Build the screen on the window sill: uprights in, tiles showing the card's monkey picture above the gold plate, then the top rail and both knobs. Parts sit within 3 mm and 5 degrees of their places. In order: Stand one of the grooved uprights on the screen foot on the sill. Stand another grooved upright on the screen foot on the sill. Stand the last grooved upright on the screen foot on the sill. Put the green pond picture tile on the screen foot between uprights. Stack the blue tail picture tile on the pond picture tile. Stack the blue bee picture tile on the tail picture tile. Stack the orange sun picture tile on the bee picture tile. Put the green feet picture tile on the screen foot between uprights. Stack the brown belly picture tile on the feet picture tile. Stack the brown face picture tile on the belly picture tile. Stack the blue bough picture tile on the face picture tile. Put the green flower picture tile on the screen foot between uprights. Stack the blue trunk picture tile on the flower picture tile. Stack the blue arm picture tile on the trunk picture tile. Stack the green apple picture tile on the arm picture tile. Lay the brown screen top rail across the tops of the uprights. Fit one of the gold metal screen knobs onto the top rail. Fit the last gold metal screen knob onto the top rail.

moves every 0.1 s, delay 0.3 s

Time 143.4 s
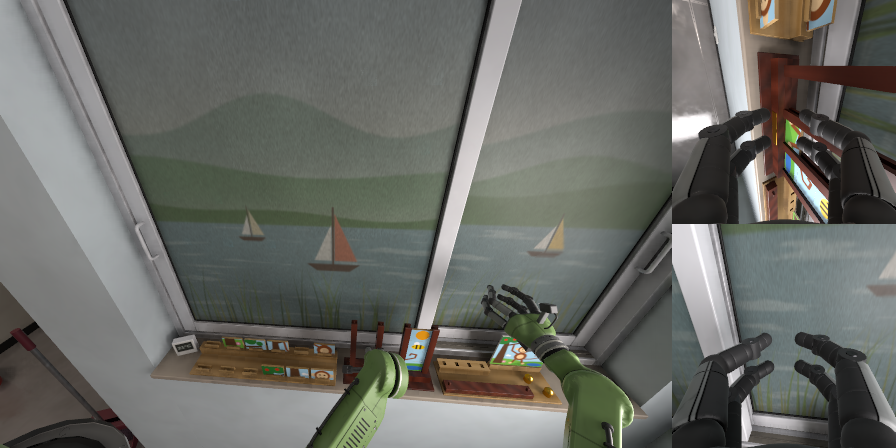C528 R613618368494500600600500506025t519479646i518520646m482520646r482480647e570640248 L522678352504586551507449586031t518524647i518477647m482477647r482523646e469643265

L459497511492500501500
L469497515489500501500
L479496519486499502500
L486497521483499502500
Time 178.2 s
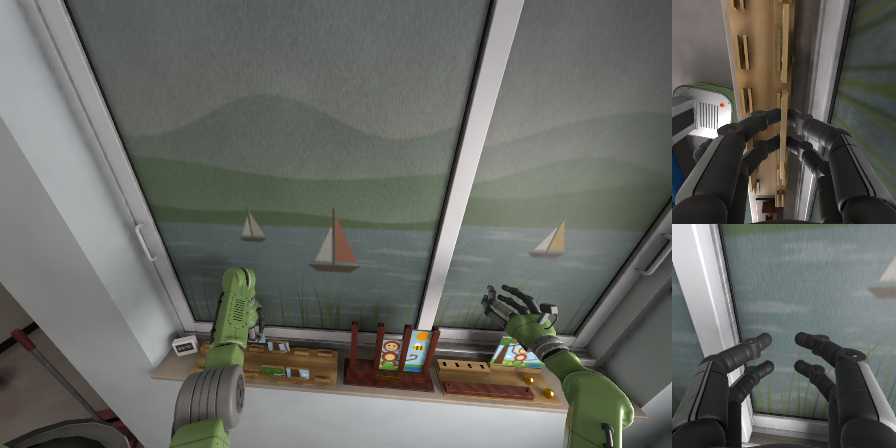C528 R613617368494500600600500506025t519479646i518520646m482520646r482480647e571641247 L429674381501600505507495600000t519507646i518492647m482491646r482507646e446617302

L546472485502500500500
L549474484
L549474484501500500500
L549474484501500499500
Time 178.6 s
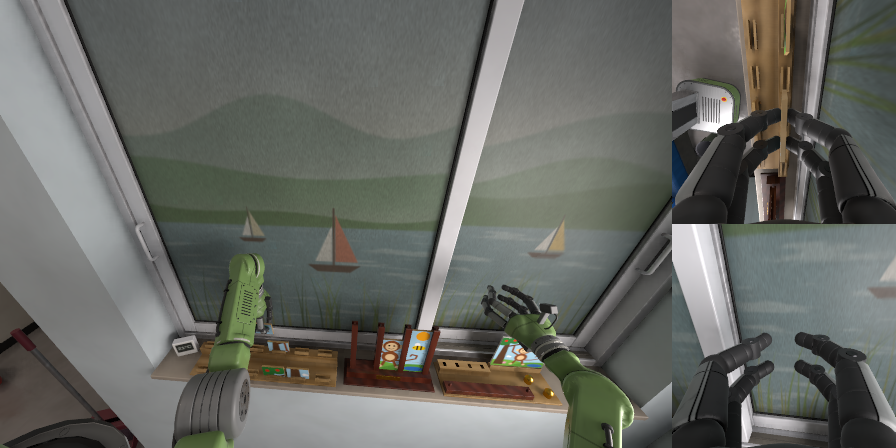C528 R613617368494500600600500506025t519479646i518520646m482520646r482480647e571641247 L443660377500600506507494600000t519507646i518492647m482491646r482507646e452614297

L548474484502500499500
Re501499501 L548474484e517497495
L548475484501500499500e518497498
L549477486e518495500
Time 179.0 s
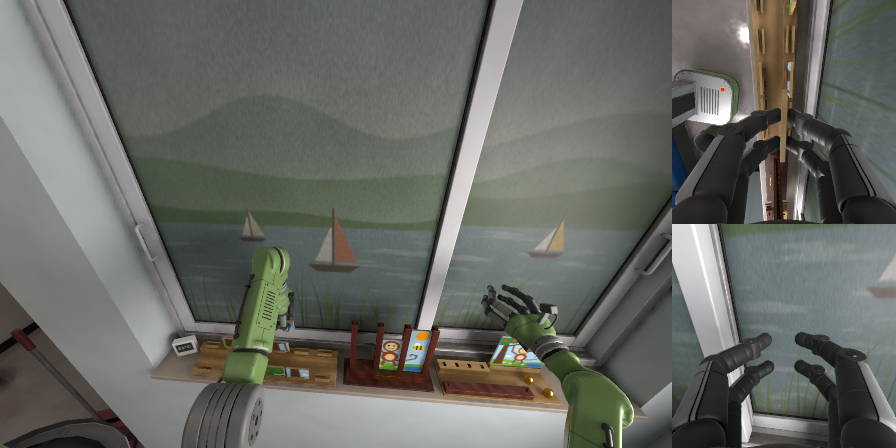C528 R613617368494500600600500506025t519479646i518520646m482520646r482480647e570641248 L463649371500600509507491599000t519507646i518492647m482491646r482507646e460611291

L550480487e519492502
L551484490499501498500
L552489492498501497500
L554494493497500497500
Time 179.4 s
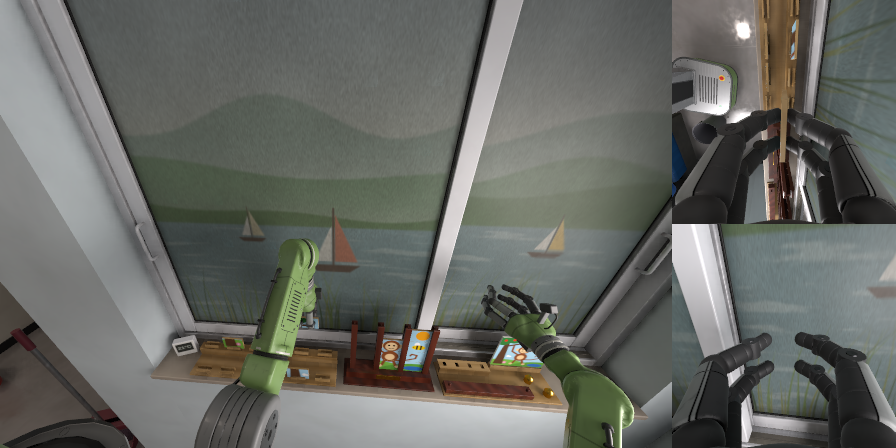C528 R613617368495500600600500505025t519479646i518520646m482520646r482480647e570640248 L486638365501599511507489599000t519507646i518492647m482491646r482507646e467609290

L555497495497500496500e523491512
L555497495497500496500e524488511
L554497495496500496500e524485511
L552498496497500496500e524485511
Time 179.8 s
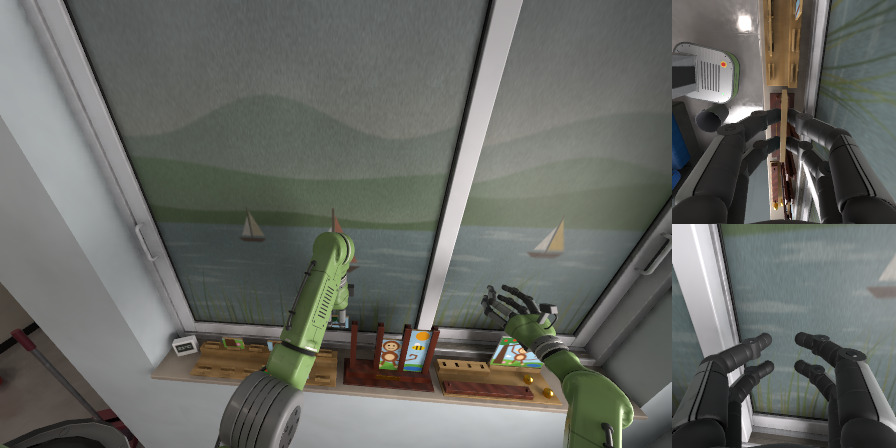C528 R613617368495500600600500505025t519479646i518520646m482520646r482480647e570640248 L506636362504600508507492599000t519507646i518492647m482491646r482507646e477605294

L550498497498501496500e525489512
L544498497499500497500
L535499498499500498500
L523499499
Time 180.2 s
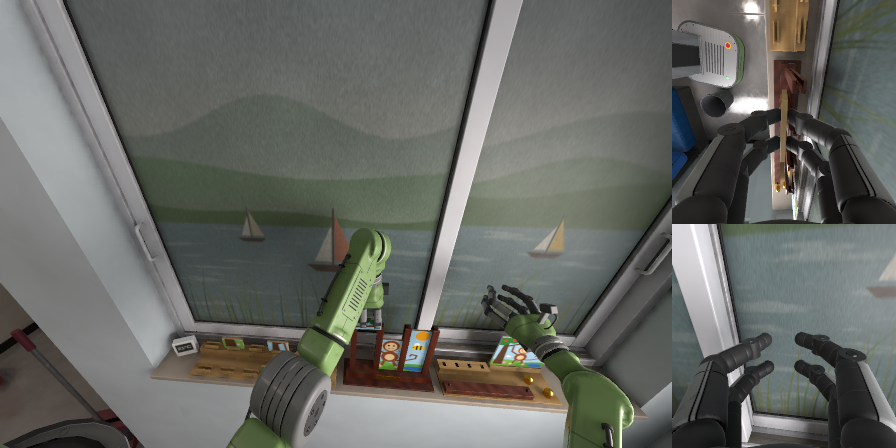C528 R613617368495500600600500505025t519479646i518520646m482520646r482480647e570640247 L529635361508600503507496600000t519507646i518492647m482491646r482507646e487599298

L512499500
L504499500
hold
hold
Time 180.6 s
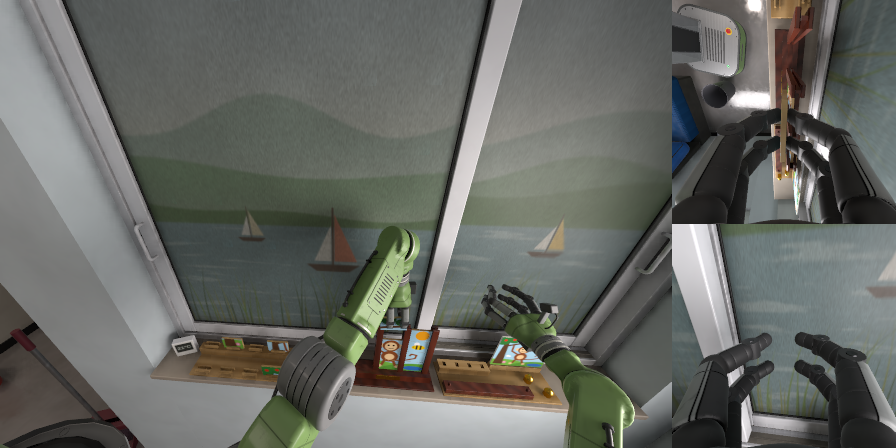C528 R613617368495500600600500505025t519479646i518520646m482520646r482480647e570640247 L543634360509600501508498600000t519507646i518492647m482491646r482507646e493597301

hold
L499499499
hold
hold
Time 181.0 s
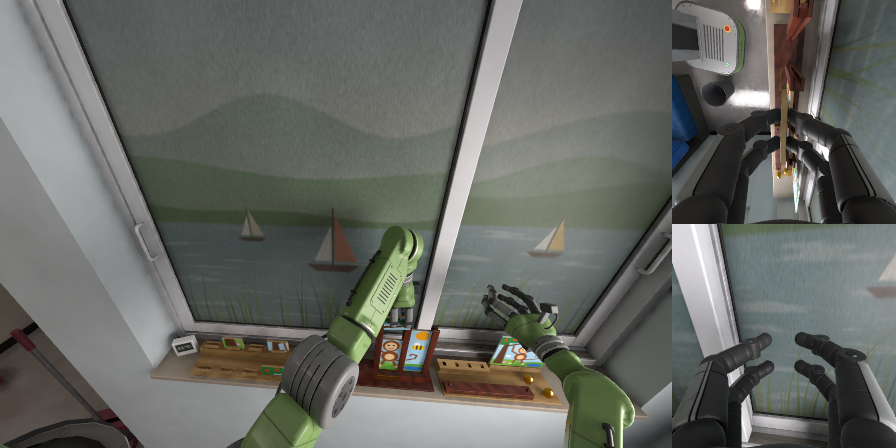C528 R613617368494500600600500506025t519479646i518520646m482520646r482480647e570640248 L544634361510599501508498600000t519507646i518492647m482491646r482507646e494597301

hold
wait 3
L497500499
hold
L497499499
